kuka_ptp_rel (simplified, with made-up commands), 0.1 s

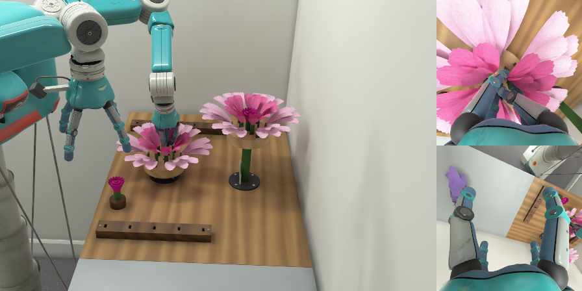R joints 105 44 -77 74 -71 100 143, 512 -152 447, 0 0 -100, 0 100 0, 126, tips 0 -73 123, 72 0 123, 0 72 123, -72 0 123. L joints 67 75 -95 117 72 -70 -22, 352 387 114, -4 20 -98, -12 97 20, 0, tips 0 -22 112, 8 0 128, 0 -26 132, -10 0 128. Torso joints 549. Base. Camera 1065 -817 946, -35 78 -52, 90 43 4

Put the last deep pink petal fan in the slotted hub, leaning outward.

R: PTP_REL {A1 0.04, A2 -0.04, A3 0.00, A4 -0.06, A5 0.01, A6 0.04, A7 0.00}
L: PTP_REL {A1 -0.18, A2 -0.36, A3 -0.37, A4 -0.39, A5 -0.33, A6 0.44, A7 0.12}
